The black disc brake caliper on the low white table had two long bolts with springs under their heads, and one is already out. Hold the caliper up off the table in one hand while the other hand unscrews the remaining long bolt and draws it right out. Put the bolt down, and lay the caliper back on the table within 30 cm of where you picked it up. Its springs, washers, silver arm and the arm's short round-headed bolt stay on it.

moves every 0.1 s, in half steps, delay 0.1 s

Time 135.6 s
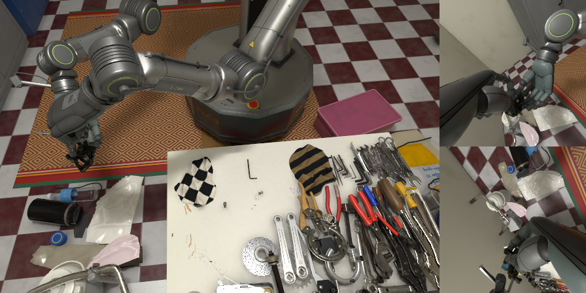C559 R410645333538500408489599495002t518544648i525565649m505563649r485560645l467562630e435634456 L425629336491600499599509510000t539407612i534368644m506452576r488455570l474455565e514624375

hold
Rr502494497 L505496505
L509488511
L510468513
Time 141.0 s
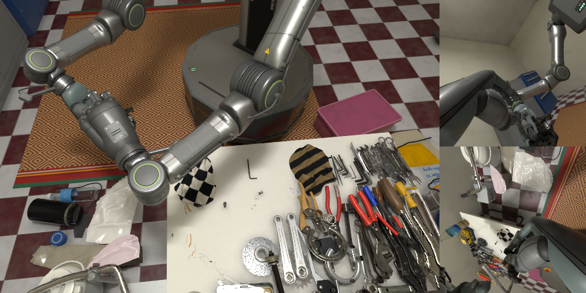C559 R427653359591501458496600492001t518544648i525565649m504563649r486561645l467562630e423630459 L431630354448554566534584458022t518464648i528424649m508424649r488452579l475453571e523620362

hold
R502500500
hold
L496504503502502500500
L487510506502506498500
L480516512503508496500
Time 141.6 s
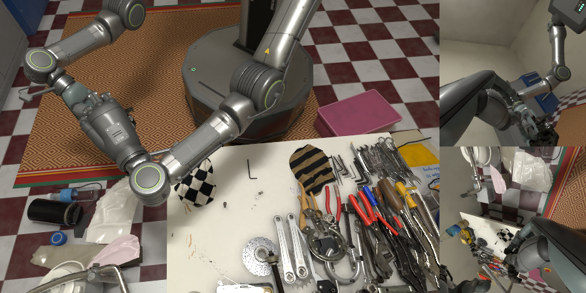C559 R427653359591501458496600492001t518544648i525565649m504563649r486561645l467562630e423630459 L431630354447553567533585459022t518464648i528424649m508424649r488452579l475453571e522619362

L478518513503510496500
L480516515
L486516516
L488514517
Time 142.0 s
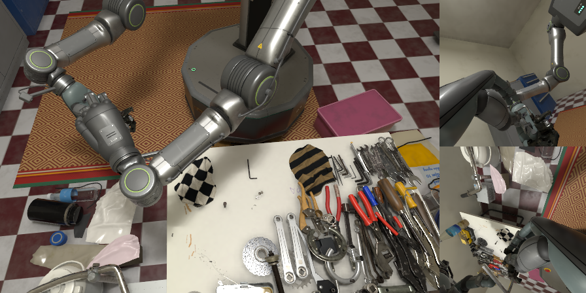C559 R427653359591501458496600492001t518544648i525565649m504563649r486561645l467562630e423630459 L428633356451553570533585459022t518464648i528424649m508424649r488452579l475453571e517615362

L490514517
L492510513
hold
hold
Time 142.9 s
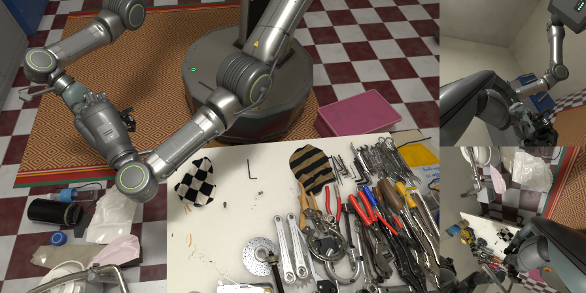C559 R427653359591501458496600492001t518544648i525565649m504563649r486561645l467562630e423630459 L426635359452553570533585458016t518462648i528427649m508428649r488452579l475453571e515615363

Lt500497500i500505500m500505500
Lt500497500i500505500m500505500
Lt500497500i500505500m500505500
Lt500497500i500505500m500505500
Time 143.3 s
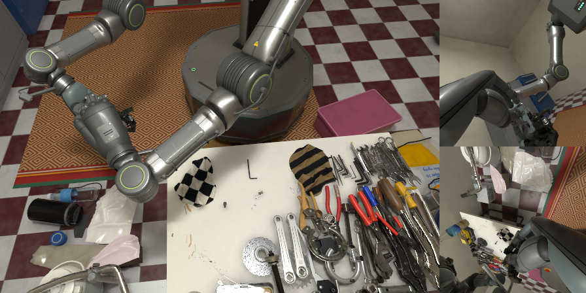C559 R427653359591501458496600492001t518544648i525565649m504563649r486561645l467562630e423630459 L426635359452553570533585458006t518458648i528433649m508434649r488452579l475453571e515615363

Lt500497500i500505500m500505500
Lt499496501i500505500
Lt500499500i500502499m500501499
Lt500495498i499503498m500503498r500500498l500500499
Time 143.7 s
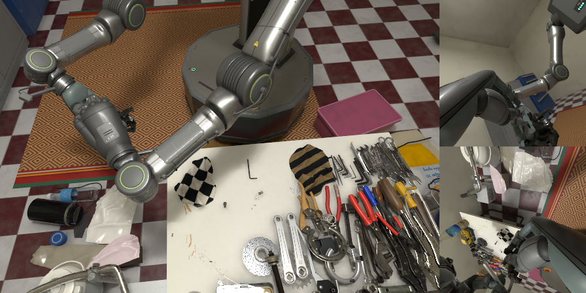C559 R427653359591501458496600492001t518545648i525565649m504563649r486561645l467562630e423630459 L426635359452553570533585458002t518456649i529436650m508437650r488452579l475453571e515615363

Lt501490496i498505497m499505497r500500496l501500497
Lt501489496i498506498m499506497
Lt501489496i498507498m499506497r500500496l501499497
Lr500500497l501499497
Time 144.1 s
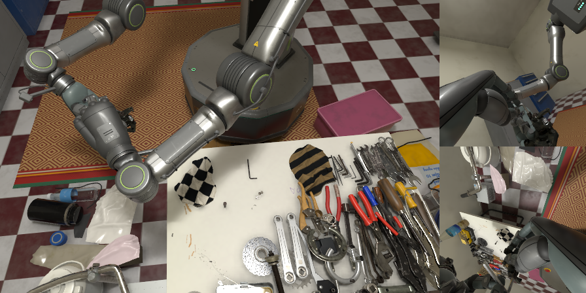C559 R427653359591501458496600492001t518545648i525565649m504563649r486561645l467562630e423630459 L426635359452553570533585458000t518454647i528437649m507437649r489452575l475453568e515615363

Lt501490497r500500497
Rt500534484 Lt500498500i500503499m500502500r500500497l500500497
Lt500500501i500502499m500501500r499499497
Lt500499500i500503499m500502499
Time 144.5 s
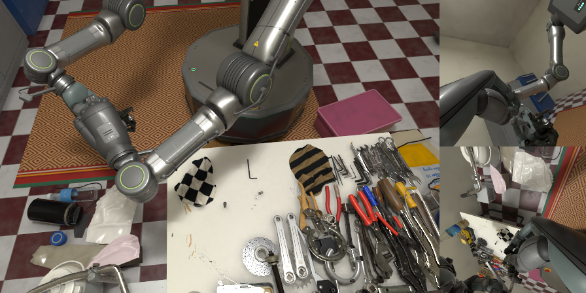C559 R427653359591500458496600492001t517545647i525565649m504563649r485561645l467562630e423630459 L426635359452553570533585458000t518451646i528438649m507440648r489452571l475452564e515615363

Lr499498500
Lt500498499m500503499r500499501l500500501
Lt500499500i499501500m500501500r500500502
Lt500504500i500496500m500495500r500502503l500500503
Lt499509501i501489501m500490500r500501506l500500504
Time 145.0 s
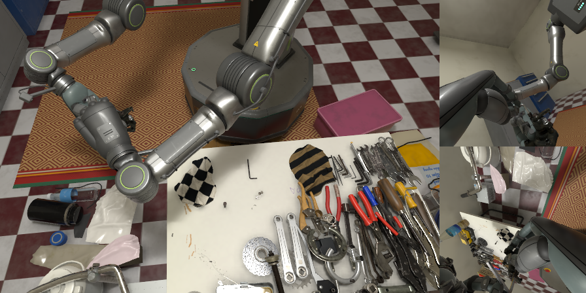C559 R427653359591500458496600492001t517545647i525565649m504563649r485562645l467562630e423630459 L426635359452553570533585458000t518452647i528438649m507439649r488452572l474452565e515615363

Lt499509501i501488501m500489500
Lt500506501i500493500r500499504
Lr500500502l500500502
Li499501499
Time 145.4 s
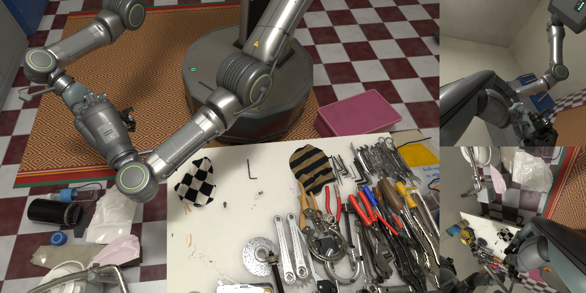C559 R427653359591501458496600492001t517545647i525565649m504563649r485561645l467562630e423630459 L426635359452553570533585458015t518460648i528427649m507428649r488452578l474452569e515615363

Ll501501501
L500504502
L497506506l501501501
L497508506
hold
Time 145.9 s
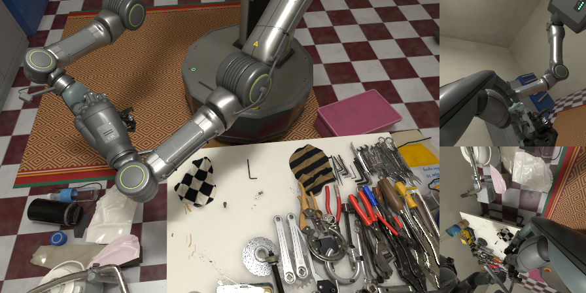C559 R427653359591501458496600492001t517545647i525565649m504563649r485561645l467562630e423630459 L425635360452553570533585458015t518461648i528428649m507428649r488452579l475453571e515615364

L500502502
hold
hold
hold
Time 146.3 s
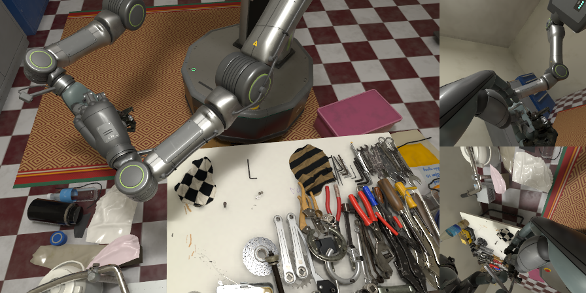C559 R427653359591501458496600492001t517545647i525565649m504563649r485561645l467562630e423630459 L425636360452553570533585458015t518461648i528428649m507428649r488452579l475453571e515615364

L500502502
L499502504t500498500m500501500
Lt500495500i500504500m500504500
hold
Lt500495500i500504500m500504500
Lt500496500i500504500m500504500
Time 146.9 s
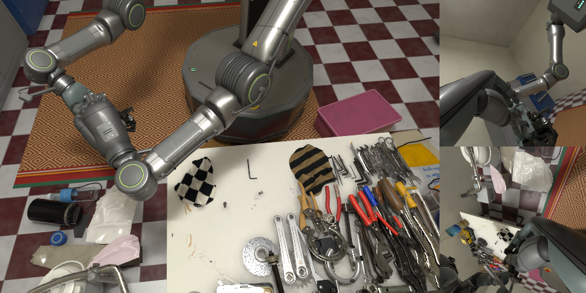C559 R427653359591501458496600492001t517545647i525565649m504563649r485561645l467562630e423630459 L425636360452553570533585458008t518457648i528431649m507431649r488452579l475453571e514616364

Lt500496500i500504500m500504500
Lt499500500i500504500m500504500
Lt500497499i500501500m500500499
Lt501492497i499502499m500501499r500500498l500500498
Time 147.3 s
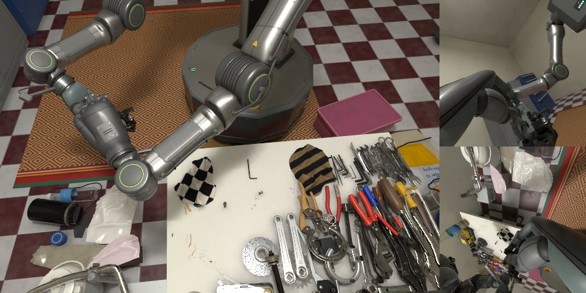C559 R427653359591501458496600492001t517545647i525565649m504563649r485562645l467562630e423630459 L425636360452553570533585458003t518455649i528434649m507435649r488452579l475453571e514616364

Lt501487496i499504498m500503498r500500496l501500497
Lt501488496i499505498m500505498
Lr500500496l501499497
Li499506498l501499497
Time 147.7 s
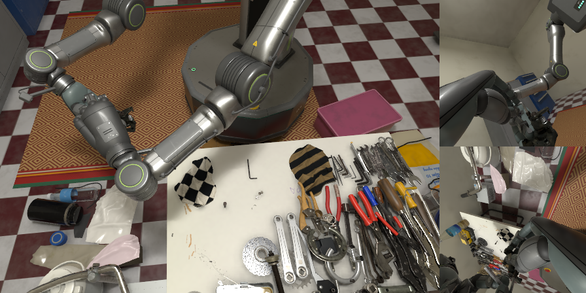C559 R427653359591501458496600492001t517545647i525565649m504563649r485561645l467562630e423630459 L425636360452553570533585458001t518453648i528434649m507434649r488452575l475453568e514616364

Lr500500497l500500497
Lr500499497l500500497
hold
Lr500499497l500499497
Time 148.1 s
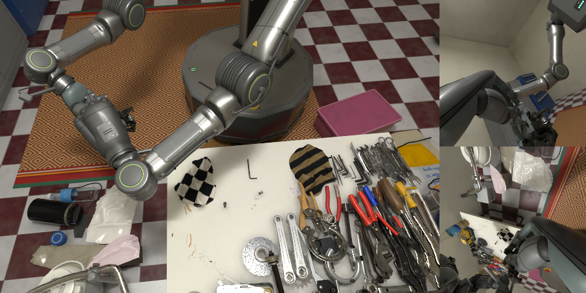C559 R427653359591501458496600492001t517545647i525565649m504563649r485561645l467562630e423630459 L425636360452553570533585458001t518453648i528435649m507434649r489452571l475452563e514616364

hold
L502500500500500502500r499499497l500499498
L502498500498500502500
L500498500500500500500
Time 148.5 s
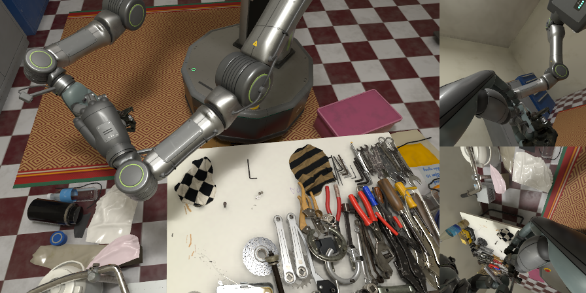C559 R427653359591501458496600492001t517545647i525565649m504563649r485561645l467562630e423630459 L425636360451553570532585458001t518453648i528435649m507434649r488451568l474451561e514616364

L500498498503500496500r500498499l500499500
L500498500500500500500
L502496500497500504500
L502496500500500502500
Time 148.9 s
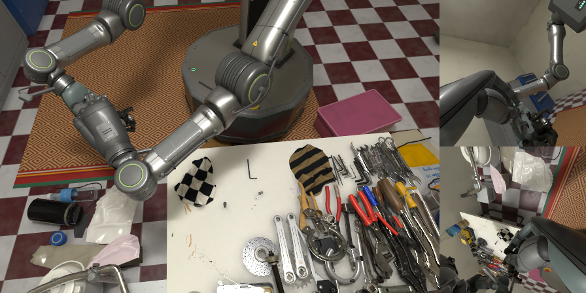C559 R427653359591500458496600492001t517545647i525565649m504563649r485561645l467562630e423630459 L425635360452553570533585458001t518453648i528435649m507434649r488449567l474450561e514615364

L500496500502500498500
L500494500
L500492500500500500500
L502490500
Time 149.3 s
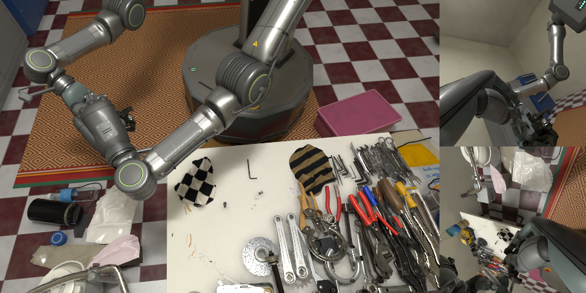C559 R427653359591500458496600492001t517544648i525565649m504563649r486561645l467562630e423630459 L425635361452553570533585459001t518454648i528436649m507435648r488449567l474450561e515616364

L502488500
Lt502487496i499503499
L500492498
Li500501499
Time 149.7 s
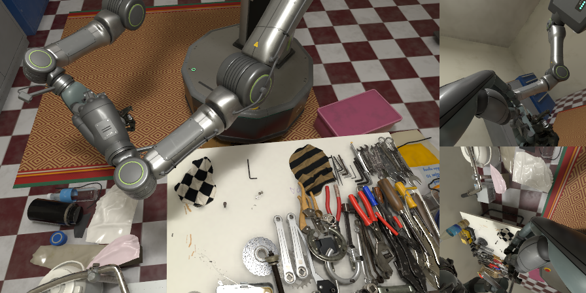C559 R427653359591500458496600492001t517544648i525564649m504563649r486560644l467562630e423630458 L425634361452553570533585458001t518455648i527437648m507435648r488449567l474450561e515616364

hold
hold
L498500500501496494500
L498504500500494486500
L496506499501494480500t501485495
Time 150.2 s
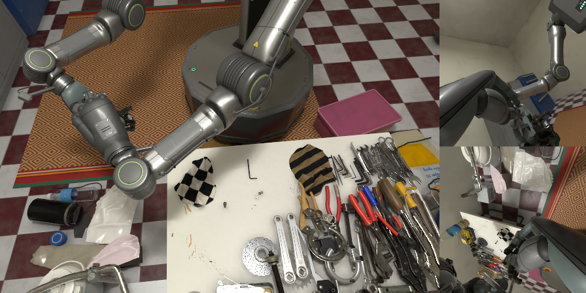C559 R427653359591500458496600492001t517544648i525564649m504563649r486560644l467562630e423630458 L425633360452553570533585458002t519456649i528437648m507436648r488449567l474450561e515616364

L494506499499496478500
L494504499501500480500t501485495
L494500499500500484500
Rt501535484m501492496 L498496498503500492500
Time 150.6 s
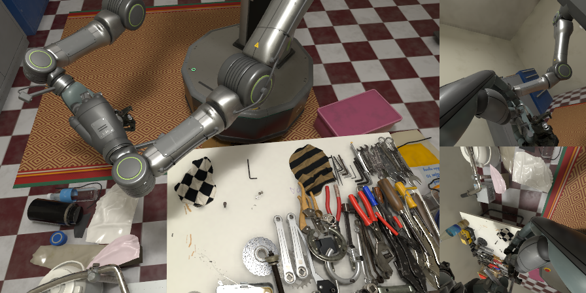C559 R427653359591500458496600492001t517544648i525564649m504563649r486560644l467562630e423630458 L424634360456558569543580459001t518455648i528437648m507435648r488449567l474450561e516617365

L502494498504500501500
L502492498504500503500
L500490500500500498500
L500488500500500500500
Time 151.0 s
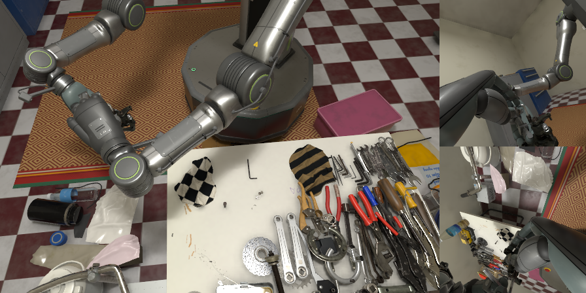C559 R427653359591500458496600492001t518544648i525564649m504562649r486560644l467562630e423630458 L424634360458558570545580460001t518455648i528437648m507435648r488449567l474450561e515616364

L502486500500500502500t501486495i500500501
Li499502499
Li499502499
Lt502484495m500502499
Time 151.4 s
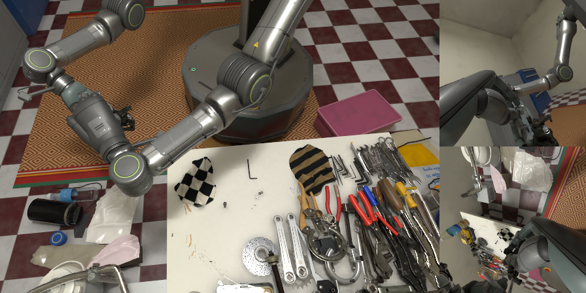C559 R427653359591500458496600492001t518544648i525564649m504562648r486559644l467562630e423630458 L424633360458558570545580460002t518457649i527439647m507436648r488449567l474450561e515617365

hold
hold
L500502498500496502500
L500506498500494502500
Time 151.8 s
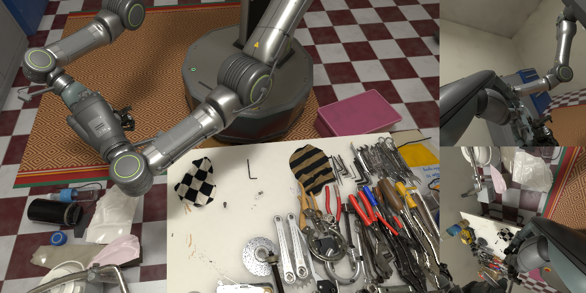C559 R427653359591500458496600492001t518544648i525564649m504562648r486559644l467562630e423630458 L424633360458558570545580460002t518457649i527439647m508436648r488449567l474450561e516617365

L502512498500492500500t502483495
L504514499500492500500
L504512499
L502508498500496500500i500503499m499504498
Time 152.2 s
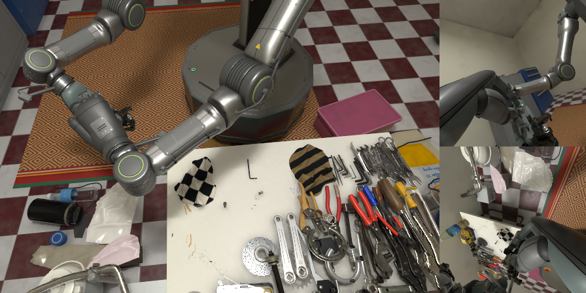C559 R427653359591500458496600492001t518544648i525564649m504562649r486559644l467562630e423630459 L424634360455558568546580462001t518455648i527437648m508434649r488449567l474450561e518619366

hold
L502504500t502487495
hold
hold
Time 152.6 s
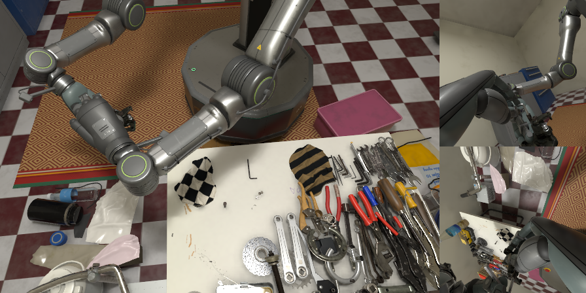C559 R427653359591500458496600492001t518544648i525564649m504562649r486560644l467562630e423630459 L424635360454558567547580462001t519454648i528437648m507434649r488449567l474450561e518620366

L504500499502494498500
L504500497502492498500
L506500497503496496500
L504498499503502496500
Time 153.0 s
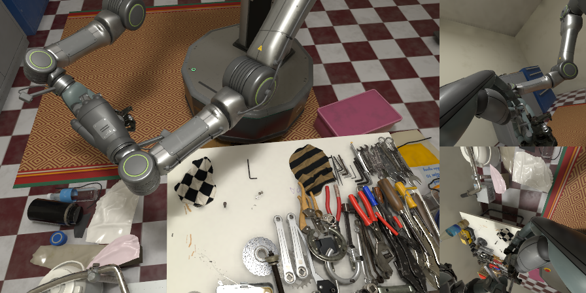C559 R427653359591500458496600492001t518544648i525564649m504562649r486560644l467562630e423630459 L424635360454558567548580464001t519454648i528437648m507434649r488449567l474450561e519621367

L502498502503504496500
L499498504503504496500
L497500504502500498500
L496498501502496498500
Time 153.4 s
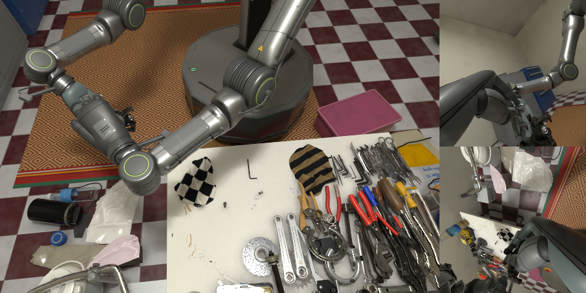C559 R427653359591500458496600492001t517544648i525564649m504562649r486560644l467562630e423630459 L424635360455558568549579465001t518454648i528437648m507434649r488449567l474450561e519620366

L498498498500492500500
L501498496500490500500
L504498497500492500500
Rr500496498 L504498497i499504499m500504499
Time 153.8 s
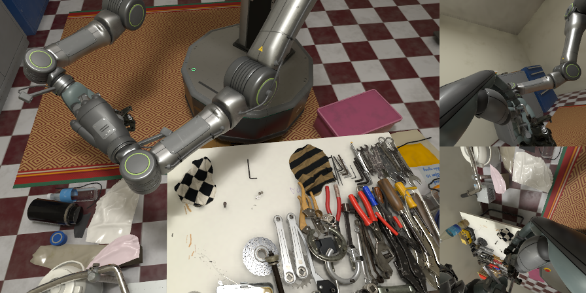C559 R427653359591500458496600492001t518544648i525564649m504562649r486560644l467562630e423630459 L424634360453558567551579467001t518455648i528437648m507434649r488449567l474450561e520622368

L506498499500502500500
L504498501500508500500
L502496502500510500500
L499498504500508500500
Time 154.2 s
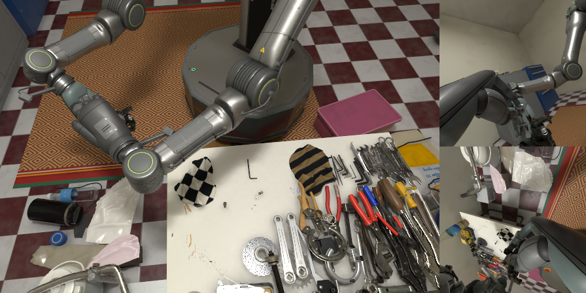C559 R427653359591500458496600492001t518544648i525564649m504562649r485560644l467562630e423630458 L424634360454558567551579466001t518455648i528438648m507434649r488449567l474450561e520621367

L497498504500504500500
L496498501500498500500
L498498498500492500500
L501496496500490500500
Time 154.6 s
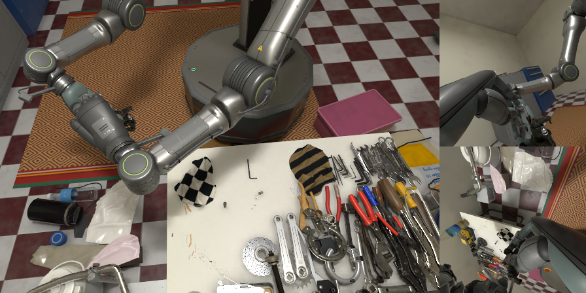C559 R427653359591500458496600492001t518544648i525564649m504562649r485560644l467562630e423630458 L424634360455558568550579465001t518455648i528438648m507434649r488449567l474450561e519621367

L505496495500492500500
hold
L504498499500500500500
L502498500500504500500t503486496i499504498
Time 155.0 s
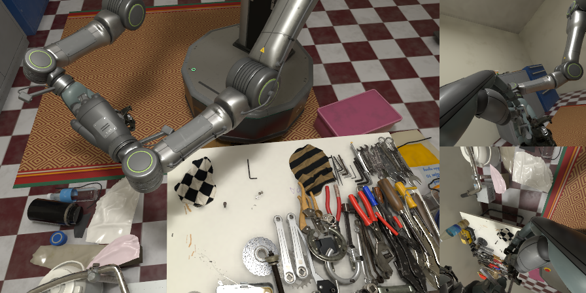C559 R427653359591500458496600492001t518544648i525564649m504562649r485559644l467562630e423630458 L424634359453558566552579467001t518455648i528438648m507434649r488449567l474450561e521623368

hold
R502502500500500500500 L500498500500504500500
hold
hold
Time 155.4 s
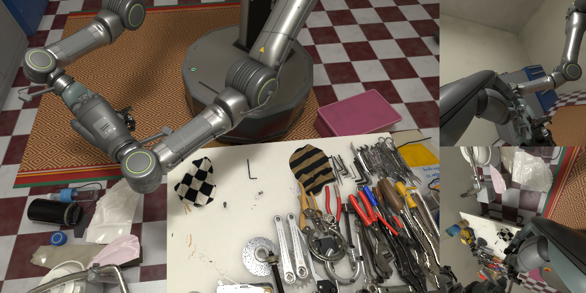C559 R427653359591500458496600492001t518544648i525564649m504562649r485559644l467562630e423630458 L424634360454558567551579466001t518456649i527439647m507434649r488449567l474450561e520622367

L502498500
hold
hold
L502502498499506510500
L502506498497512520500
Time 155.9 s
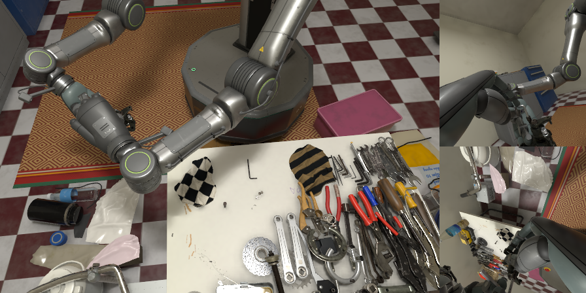C559 R427653359591500458496600493001t518544648i525564649m504562649r485559644l467562630e423630458 L424634360454558567550579466001t518456649i527439647m507434649r488449567l474450561e520621367

L502510498495516526500
L504512497494516527500t502489497i499503499m500502499
L504510499495512520500t500497499i500502499m500501500
L504506499496508512500t499501500i500501499m500499500
